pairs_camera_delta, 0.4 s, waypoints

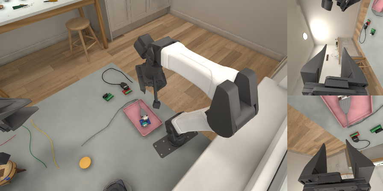R 33 -20 678, -9 28 96, -97 19 -15, 56. L -319 31 444, 63 -61 48, -17 50 85, 44. Camera 639, 0 -62 -78

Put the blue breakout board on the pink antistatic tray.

done
